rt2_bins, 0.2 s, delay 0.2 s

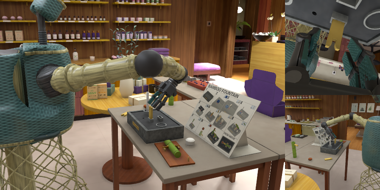R 601 -267 164, -67 5 -74, -4 -100 -3, 56. Base. Camera -35 -1578 606, 38 89 -26, 92 -39 0

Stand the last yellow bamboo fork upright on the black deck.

0 115 147 134 128 102 140 128 128 128 128
